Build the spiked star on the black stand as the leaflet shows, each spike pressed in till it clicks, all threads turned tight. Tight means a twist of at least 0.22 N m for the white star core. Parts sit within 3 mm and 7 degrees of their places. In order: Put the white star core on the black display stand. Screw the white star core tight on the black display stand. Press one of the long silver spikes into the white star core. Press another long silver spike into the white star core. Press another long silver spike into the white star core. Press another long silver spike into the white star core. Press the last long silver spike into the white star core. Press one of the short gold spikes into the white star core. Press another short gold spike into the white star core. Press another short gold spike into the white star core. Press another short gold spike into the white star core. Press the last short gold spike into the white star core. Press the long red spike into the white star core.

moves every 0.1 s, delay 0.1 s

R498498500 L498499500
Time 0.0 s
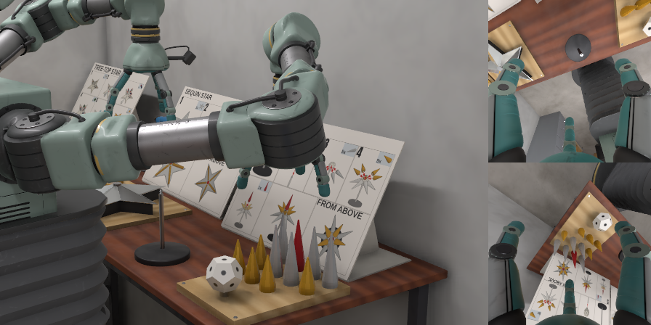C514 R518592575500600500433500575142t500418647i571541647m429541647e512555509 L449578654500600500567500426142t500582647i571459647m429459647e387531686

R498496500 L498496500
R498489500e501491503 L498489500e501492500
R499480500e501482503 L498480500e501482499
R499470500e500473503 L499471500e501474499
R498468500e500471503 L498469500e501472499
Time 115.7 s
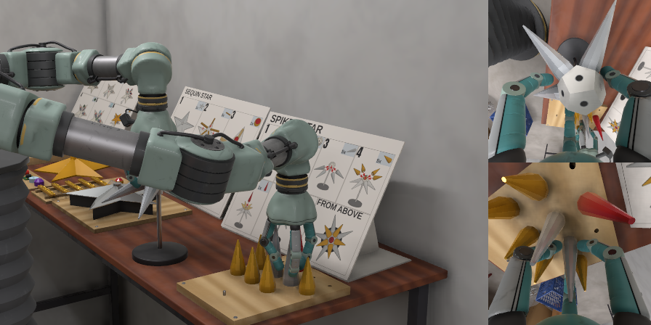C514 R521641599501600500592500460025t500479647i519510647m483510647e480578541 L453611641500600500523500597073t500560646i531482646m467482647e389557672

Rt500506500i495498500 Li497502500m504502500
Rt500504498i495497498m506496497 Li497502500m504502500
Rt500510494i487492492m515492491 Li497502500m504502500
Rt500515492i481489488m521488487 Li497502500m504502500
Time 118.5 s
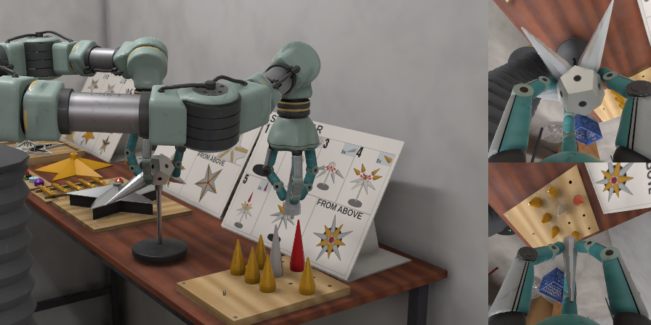C514 R521606599501600500592500460019t500483646i516509646m485508646e484557539 L451609644500600500591500542054t500556646i521486646m480487646e387551675

L498497504501531499500e501493499
L498499502e501498499
L498502501e501502499
L498502500e501504499
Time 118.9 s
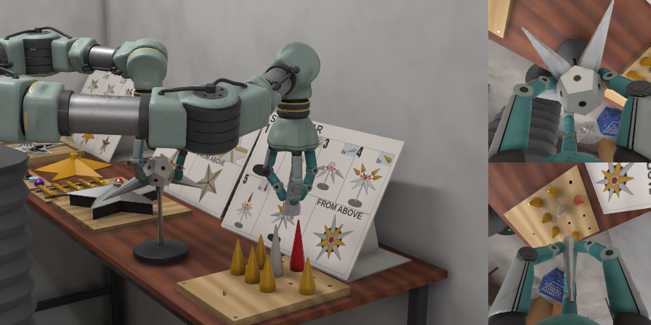C514 R521606599500600500592500460019t500483646i516509646m485508646e484558539 L451610645500600501600500509054t500556646i521486646m480487646e387549676

L498500500500500499500e501503499
Le502501498
hold
hold
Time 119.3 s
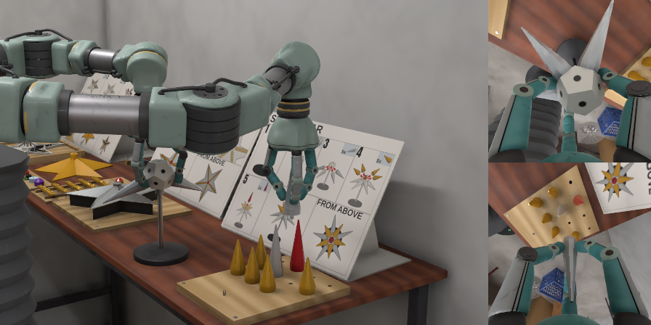C514 R521606599501600500592500460019t500483646i516509646m485508646e484558539 L451611645500600500600499509053t500556646i521486646m480487646e387550676

R498498499 Li480515489
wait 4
R498498499
hold
Rt500511495i483493491
hold
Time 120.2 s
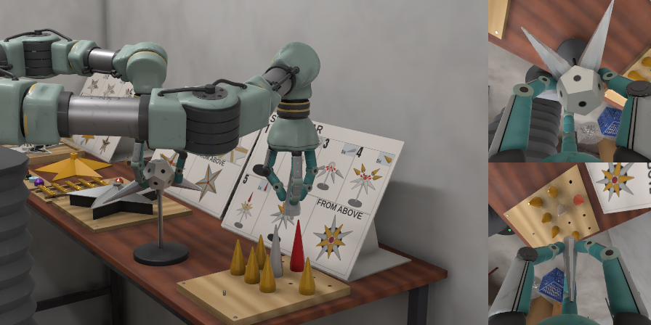C514 R521606599500600500592500460019t500483646i516509646m485508646e484559539 L451611645501600500600499509053t500556646i521486646m481487646e387550676

hold
R487500501508502498500t500513494i481490489m519491490 L498499499500500500500t500486499i486511492m514509493
R475503503517503497500t500519490i475487483m525487483 Lt500496500i496503498m504503498
R463507504527506495500i474486483m526486483 Lt500501500i501500500m499500500
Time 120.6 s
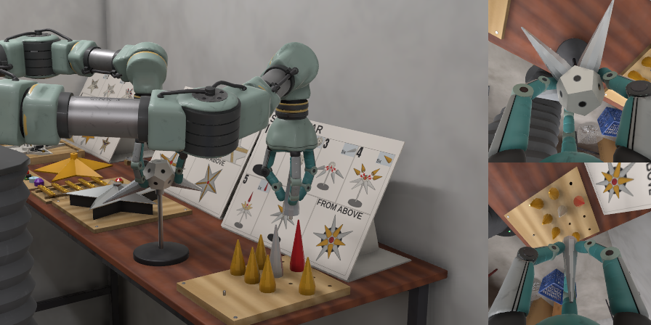C514 R520607599501600504592500460019t500483646i516509646m485508647e484559538 L451611645500600500600500509054t500556646i521486646m480487646e387550676

R457508505533507494500t500520489i473485481m528485481 Lt500502500i502499500m498499500
R453509506536508494500t500523487i470484478m531484477 Lt500503500i502499500m497499500
R452508507537507495500t500525485i467482474m534482474 L498498500t500504500i504498500m496498500
R453508507537506496500t500526484i466482473m535481472e467533438 L498490501t500511500i520489499m481490500
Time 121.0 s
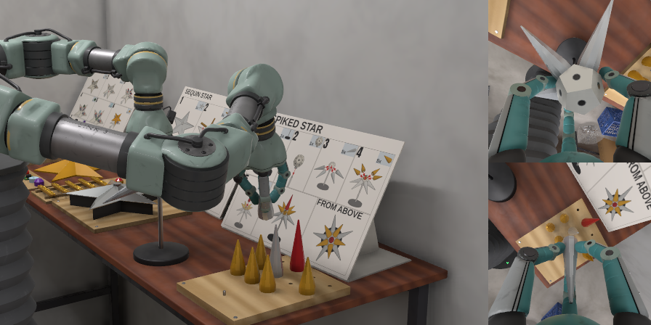C514 R507610602509592538589510455018t500484646i516509646m486508646e479573518 L451611645500600501600500509061t500559646i525484647m478485646e387550676

R454508507536505497500e465527443 L498481501t500518500i533482498m469483500
R456508507535505498500i466481472e463526449 L498471501i527485500m471485500
R456509507534504499500e462529457 L498465500t500506500i515492500
R456509508534504499500 L492465500t500498500
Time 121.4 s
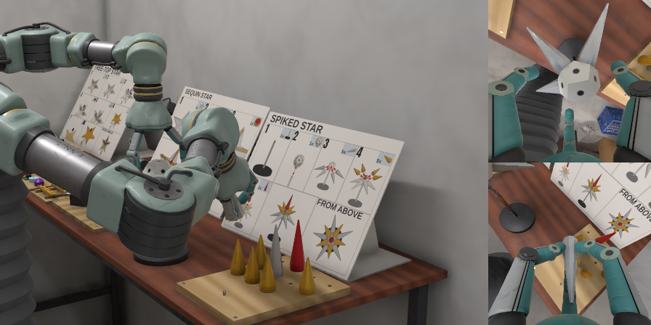C514 R492613605516569571586525456017t500484646i516509646m486508646e468583498 L450605645500600500600500509117t500577646i554468647m448470647e387547676

R455510509535503499500 L480471499t500495500i501500500
R453511509536503499500 L469482499t500494500
R452512509537502499500 L466494500t500493500
R452512508538502499500 L471504500t500493500
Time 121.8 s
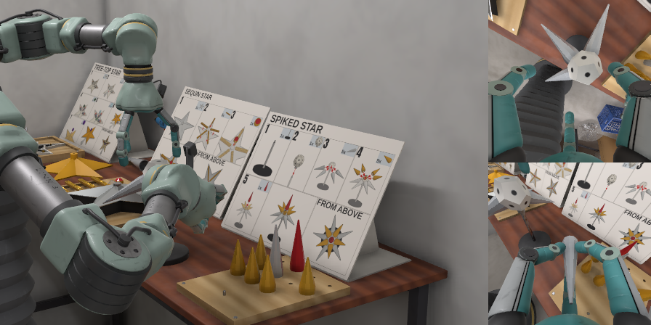C514 R478615608519536591585541467017t500484646i516509646m486508646e453598487 L444597644501600501600499509117t500571646i556467647m444468647e383541678

R453512509538502499500 L481510500
R455512509537501499500 L489513499
R456512510537500500500i466482473m535482472 L494515499
R457511511536499499500t500519489i472486481m529486480 L495515499
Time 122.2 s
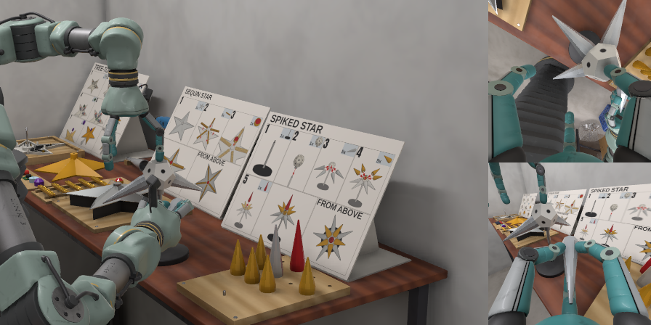C514 R463618611520495598584552485017t500484646i515509646m486508646e433616486 L438599644501600501600499509114t500566646i556467647m444468647e379542683

R461509519534499499500t500518490i474487483m527487482 L496515499
R468506527529498499500 L497514500499501503500
R481501531519498499500 Lt500496502
R493498529
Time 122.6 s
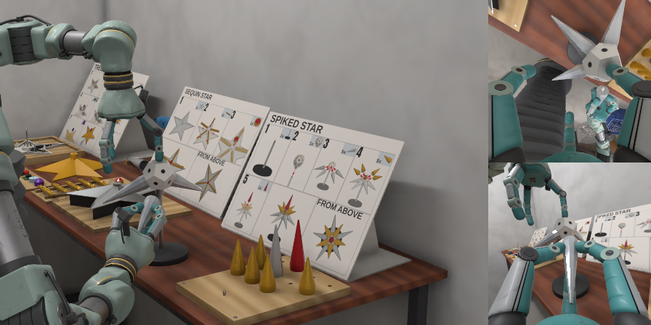C514 R450621617519460589584554506018t500484646i516509646m485508646e429625496 L438600644506600501599494509115t500568645i556467647m444468647e378544684

R500496519 Lt500495502
L498511499t500495502
Lt500495502
Lt500495502
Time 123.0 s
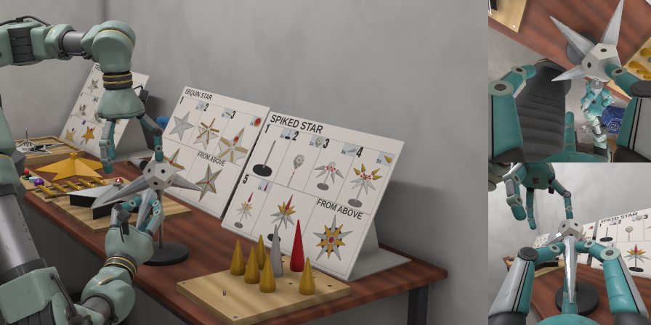C514 R449620623518455588584553509018t500484646i516509646m485508646e428630504 L438600644507600501599493509115t500567646i556467647m444468647e377545685

Lt500494502
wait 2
R501500500 Lt500493502
R502500501
R502501501
Lt500493502
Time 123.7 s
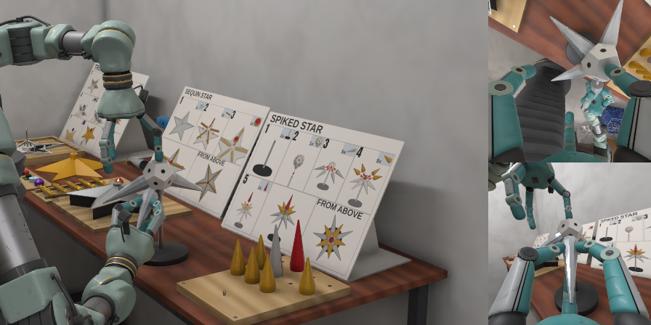C514 R450620624518455588584553509018t500484646i516509646m485508646e429630504 L438600644507600501599493509114t500566647i556467647m444468647e377545685

hold
Lt500493502
hold
Lt500492502
R500497502 Lt500492501
R501495507t500518491m528488482
R502492513
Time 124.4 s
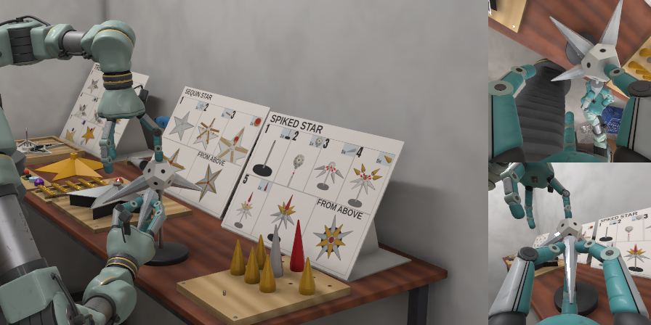C514 R450620624518455588584553509018t500484646i516509646m485508646e429630505 L438600644507600501599493509114t500566647i556467647m444468647e377545685

R503491516
R503491516
R502491514
R502492513
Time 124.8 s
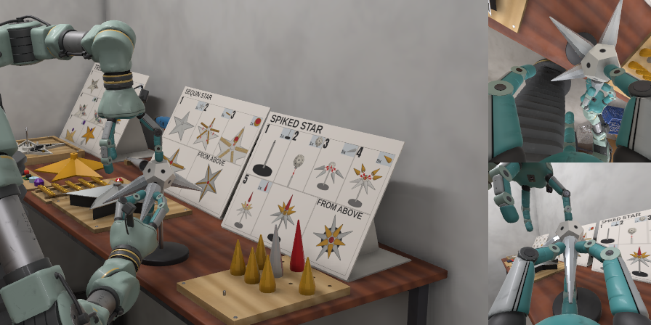C514 R451618629518455588584553509018t500484646i516509646m486508646e430631508 L438600644507600501599493509114t500565647i556467647m444468647e377545685

R502493511 Lt500492502
R503493511 L496512498
R503492511t500519489i472486481m529487480 L496512496
R503491514t500522488i469484478m532485477 L496512495t500491501
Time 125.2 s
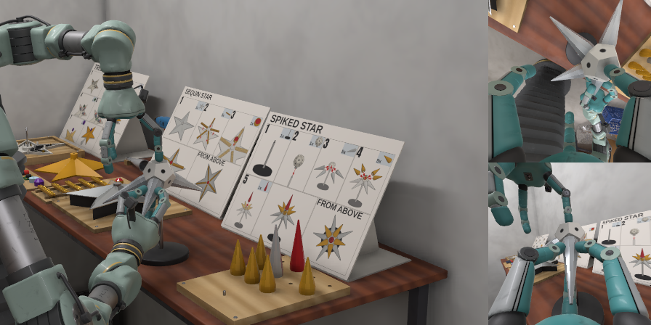C514 R452616631518456588584553509018t500484646i516509646m486509646e430632511 L438600644507600501599493510114t500566647i556467647m444468647e377545685

Rt500525484i468481475m533481473 L496512494
Rt500526483i467481474m534480472
Lt500488502
Lt500487502
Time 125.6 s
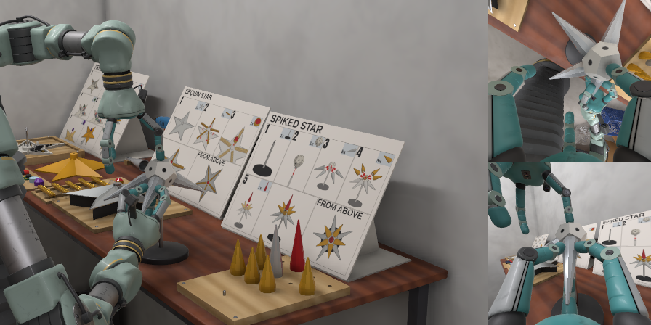C514 R452616633518456588584553509017t500484645i516508645m486507646e430632513 L438600644507600501599492512116t500568646i556467647m444468647e377545685

Lt500486502
Lt500485502
R501496504 L496512496
R500498499e496502500 L496512498t500484502
R499500496e496501497 L496512499t500484502
R500501494e497500496 Lt500485502
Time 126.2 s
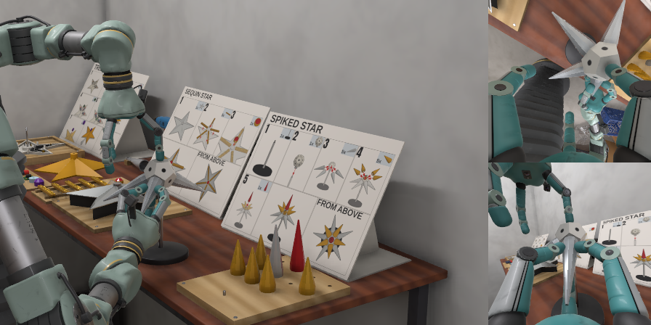C514 R451616632518456588584553509017t500484645i516508645m486507646e430632512 L438600644507600501599492512114t500566646i556467647m444468647e377545685

R500500495e500499496 L496511501
Re500498497
hold
hold
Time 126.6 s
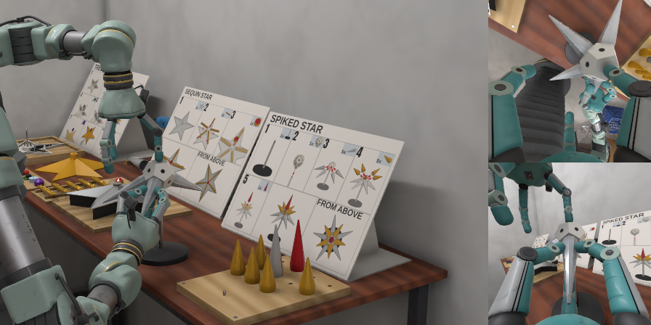C514 R451616632518456588585553509017t500484645i515508645m485507646e429633511 L439600644507600500599493509113t500564647i556467647m444468647e377544685

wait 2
Rt500517491i479488487m523487485
Rt500503498i496498498m504498498 Lt500488502
Rt500499500i501500500m499500500
Rt500498500i502501500m499501500
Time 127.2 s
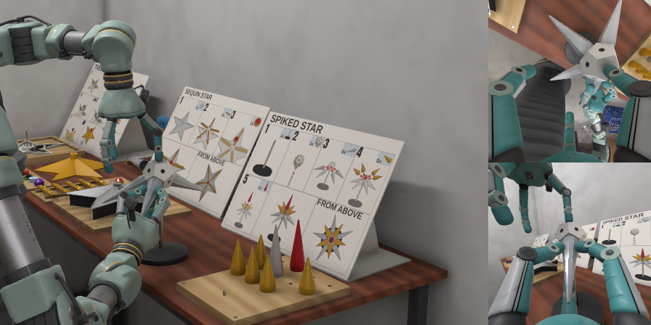C514 R451616631518456588585553509020t500483646i516509646m484508647e429632511 L438600644507600500599493508113t500564647i556467647m444468647e377544685

Rt500497500i503502500m499501499 Lt500488501
Rt500494500i506504500m495504499
Rt500492500i506504500m493505499
Ri505503501 Lt500489501
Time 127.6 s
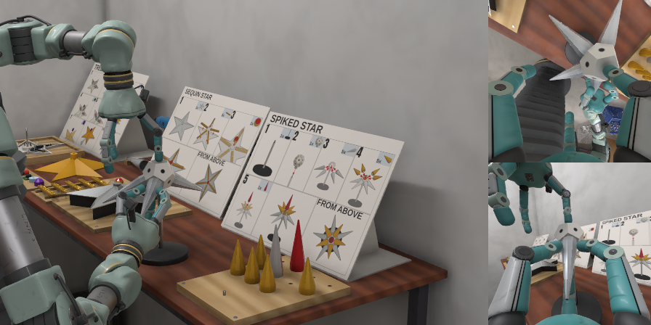C514 R452617630518455588585553509030t500477646i520511646m480511646e429632511 L439600644507600501599493509113t500564647i556467647m444468647e377544685

Rt500496501i503502501m497502500
hold
R498501496 Lt500490501
R495507486
R493513473 L495508500
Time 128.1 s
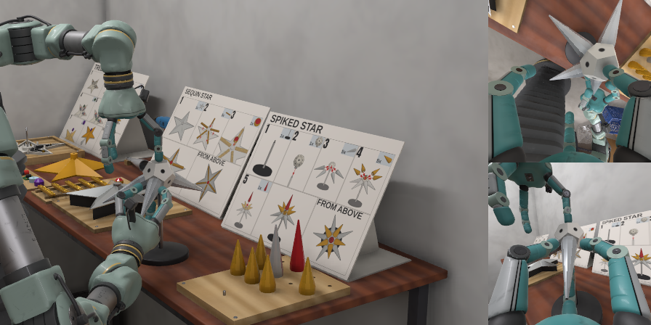C514 R452617630518455588584553509040t500472647i524513646m475514646e429632510 L439600644507600501599493509113t500564647i556467647m444468647e377544685

R490519461 L495497499
R494519455497500502500 L499489499499493507500
R505511456491498508500 L507485497499476506500
R519499462484497514500 L516485496499457504500t500496501
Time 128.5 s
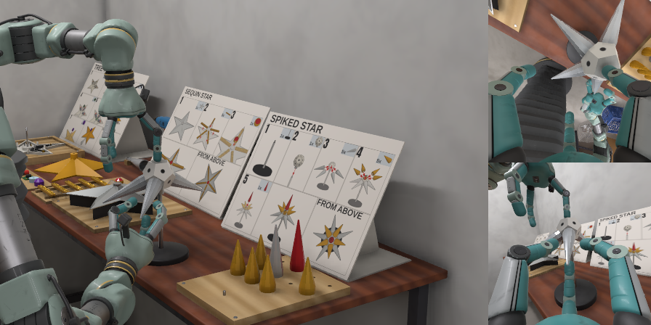C514 R450622620519456588584553509040t500472647i524513646m475514646e427629501 L438599644504600500599496510110t500559647i556467647m444468647e378543684

R533486472478496520500 L523489494499443502500t500507500e522504478
R540480480475497523500 L526495494499437501500t500510499e523510477
R541477486474497523500 L526498495500439500500e522513477
R537477488475498522500 L524500496500443500500
